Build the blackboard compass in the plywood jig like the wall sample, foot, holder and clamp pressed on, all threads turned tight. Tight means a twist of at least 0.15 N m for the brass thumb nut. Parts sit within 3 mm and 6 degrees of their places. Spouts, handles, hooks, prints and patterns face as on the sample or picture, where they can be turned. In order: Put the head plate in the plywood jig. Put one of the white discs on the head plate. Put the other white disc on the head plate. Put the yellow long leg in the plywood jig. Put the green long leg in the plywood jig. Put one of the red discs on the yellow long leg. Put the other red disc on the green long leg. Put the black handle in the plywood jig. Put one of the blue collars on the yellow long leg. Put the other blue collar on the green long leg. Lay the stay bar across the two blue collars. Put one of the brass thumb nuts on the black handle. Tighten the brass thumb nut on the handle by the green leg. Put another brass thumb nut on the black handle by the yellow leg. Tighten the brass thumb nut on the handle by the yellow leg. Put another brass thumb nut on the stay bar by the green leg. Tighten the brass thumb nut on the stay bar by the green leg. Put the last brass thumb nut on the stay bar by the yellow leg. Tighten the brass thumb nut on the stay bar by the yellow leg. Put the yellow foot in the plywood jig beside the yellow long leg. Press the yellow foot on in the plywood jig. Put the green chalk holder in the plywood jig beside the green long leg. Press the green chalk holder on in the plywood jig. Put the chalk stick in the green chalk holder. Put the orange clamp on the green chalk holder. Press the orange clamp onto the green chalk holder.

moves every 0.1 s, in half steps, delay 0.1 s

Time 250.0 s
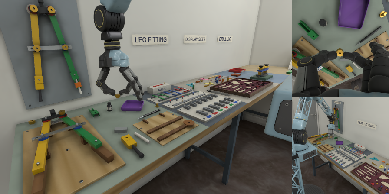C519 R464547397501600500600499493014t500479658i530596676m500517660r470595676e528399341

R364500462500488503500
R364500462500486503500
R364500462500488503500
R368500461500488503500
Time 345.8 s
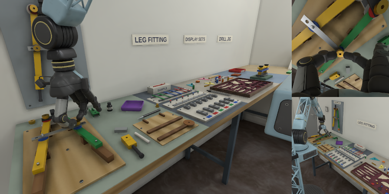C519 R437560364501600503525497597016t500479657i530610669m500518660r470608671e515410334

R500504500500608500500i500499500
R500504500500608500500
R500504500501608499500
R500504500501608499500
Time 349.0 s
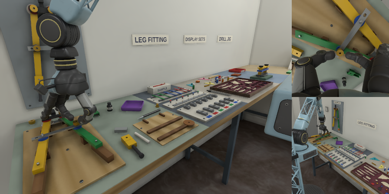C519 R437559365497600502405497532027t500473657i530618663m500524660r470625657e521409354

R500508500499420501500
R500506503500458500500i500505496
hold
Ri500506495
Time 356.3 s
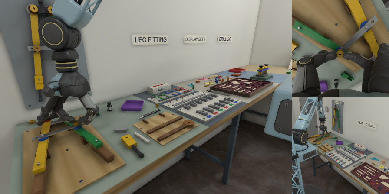C519 R437560365497600501405497530016t500478657i530615665m500518658r470617663e521410356

R503502506500610500500i500492505m500489496r500492505
R506504508500610500500i500493504m500488495r500492505
R509506508500610500500i500493504r500492505
R509506506499608499500i500494503r500492505
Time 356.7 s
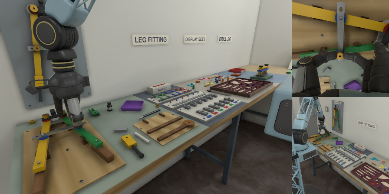C519 R436560364498600503450496587015t500479657i530606671m500518659r470607670e518409343

R510506501499608499500i500495503
R511506500500606497500i500495502
R511506497501606499500
R510506496501606499500
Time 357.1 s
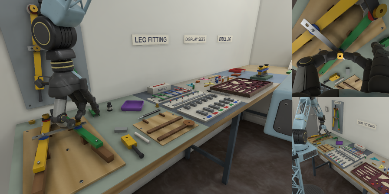C519 R436560365501600503525497597015t500479657i530599675m500518659r470600675e514411333

R508506494500606500500i500497501
R507506490500606500500
R507506490499606499500
R504506490499604499500
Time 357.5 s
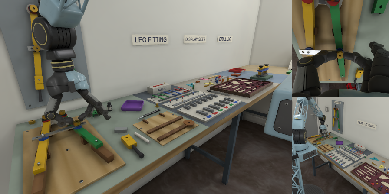C519 R437560365502600502589497545015t500479657i530595676m500518659r470599675e511415321

R503508489499604499500
R501508490501606499500
R500506489501600499500
R498506490500564500500
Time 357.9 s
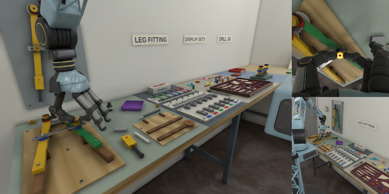C519 R438560365503600499598497480016t500479657i530594676m500518659r470599675e509418315

hold
hold
hold
Rt500503499m500493498
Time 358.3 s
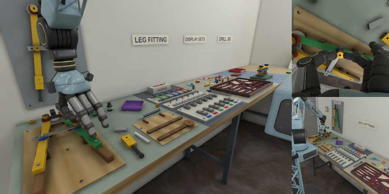C519 R438560365503600498588497453016t500479657i530594676m500518659r470599675e508419311

R496506493500496500500t500500501m500499500e496510490
R496506493501490499500t500499500m500501500e494512486
R496504493500480497500e494510489
R500498497500448497500t500498500m500501500e500496506
R501492501500416500500t500498500m500501500
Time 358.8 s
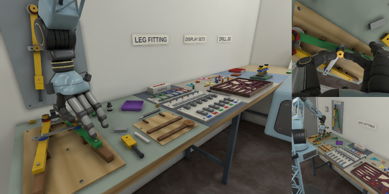C519 R437560364504600499593496463018t500478657i530594676m500519659r470599675e508420310

R501488501500398500500t500496500m500504500
R500488503500394500500i500511494r500509494
R500494500501392499500t500497501i500520489m500504501r500515491
R500498500500392500500i500520488r500519487
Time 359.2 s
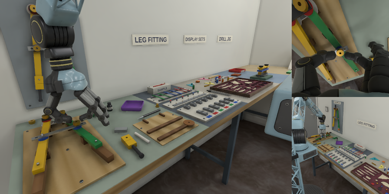C519 R437558364504600501597496524024t500475657i530597675m500522659r470601674e510416315

R501504499499392499500i500517488r500514490
R501508501500392500500i500511491r500505495
R501514501500392500500i500508494r500505496
R500516500500392500500r500506495
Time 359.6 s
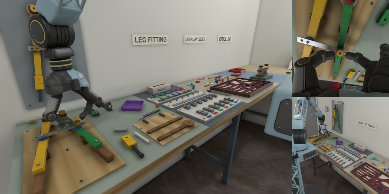C519 R437559364502600504544495590028t500473658i530621660m500524660r470619662e513412327

R500512500500412500500i500502498
R500506500501452501500
R501500499r500501499
hold
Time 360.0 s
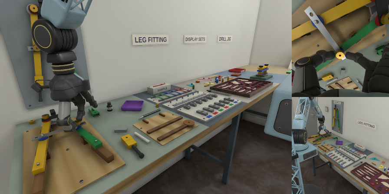C519 R437561364500600505495495600028t500473658i530624657m500524660r470624658e514411332

Ri500501500
hold
Rt500502500m500499500
R501498501t500505500m500495500
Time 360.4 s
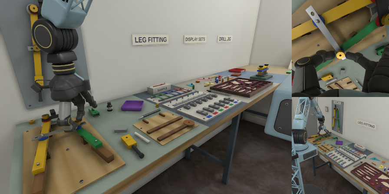C519 R437561364500600506495494600028t500473658i530626656m500524660r470623658e515411332

R504498501
R504498501t500504500m500495500
Rt500501499m500496498
Rt500508495i500497503m500484491r500498501
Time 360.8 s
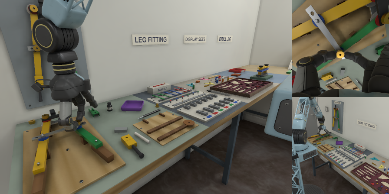C519 R438561364499600506495494600021t500477658i530625657m500521661r470623658e515410332

R503500500500502500500t500516491i500493506m500473483r500495504
R501500499500514500500t500518489i500491508m500470480r500492506
R500498500500528500500t500520489i500492506m500470481r500494505
R499498499500538500500t500518491i500492506m500474485r500496503
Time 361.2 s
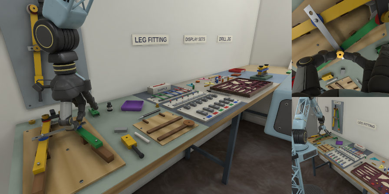C519 R438561365500600506501494600015t500479656i530618663m500517658r470612667e514411331

R497498500500540500500t500519490i500493505m500472483r500498501
R497498500500540500500m500471482
R499498501500540500500t500519489r500498501
R497498500500540500500i500501499r500495503
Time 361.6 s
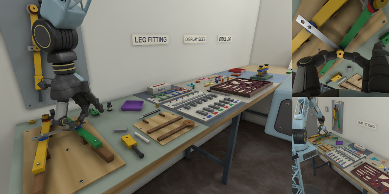C519 R438561364501600505525494597015t500479657i530607671m500517659r470609670e513412328

R497498503500540500500
R496500501500536500500r500495503
R497500503500532500500
R497500503500520500500
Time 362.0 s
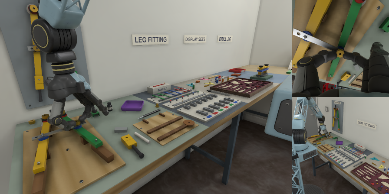C519 R438561364503600505550495587015t500479657i530603673m500517659r470604672e512413324

R497498503500510500500r500498501
hold
hold
R497500503500514500500r500498501
